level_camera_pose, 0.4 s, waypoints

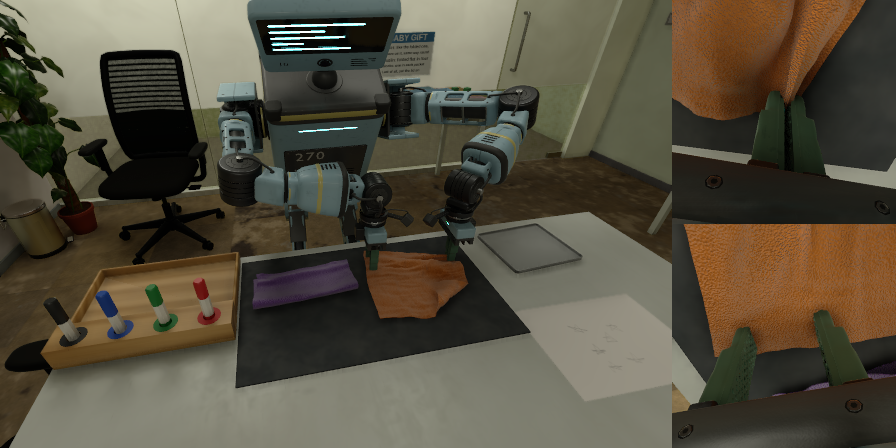R 85 582 703, 0 100 -3, 10 -3 -99, 44. L 301 583 723, 1 100 -1, -12 1 99, 3. Base. Camera 1351, -1 55 83, 100 2 0
R521646426500600497510497401044 L575646431501600499488501599003 B500500500

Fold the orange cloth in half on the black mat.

R521645428500600497510497401052 L575647430501600498488502599005
